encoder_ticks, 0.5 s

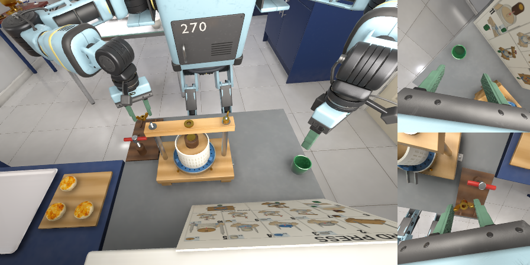R joints 102 61 -90 129 -99 87 45, 378 -259 916, 0 -1 -100, 38 -92 0, 42. L joints 111 42 -95 89 -91 84 -101, 549 249 932, 0 0 -100, 53 -85 0, 78. Torso joints 444. Base. Camera 829 -61 1340, -63 -2 -77, 7 99 -8
3211,2748,1029,3514,922,3036,2560,42,3308,2525,973,3058,1015,3009,896,78,444,0,0,2048

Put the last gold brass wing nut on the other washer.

3329,2572,1088,3300,1048,3138,1983,32,3309,2525,973,3059,1015,3009,896,78,444,0,0,2048
